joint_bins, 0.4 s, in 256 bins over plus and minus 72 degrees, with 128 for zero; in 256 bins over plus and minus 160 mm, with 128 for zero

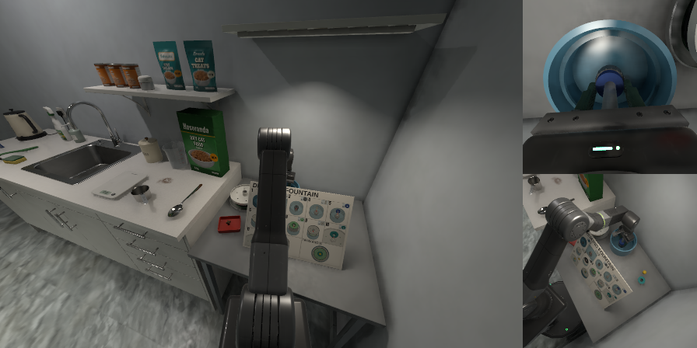R joints 2 61 55 0 64 14, 713 -87 70, 0 0 -100, 27 96 0, 49. Torso joints 460. Base. Camera -78 4 720, 82 4 -57, 5 -100 0

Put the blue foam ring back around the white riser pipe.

128 128 128 128 128 128 153 128 128 128 128
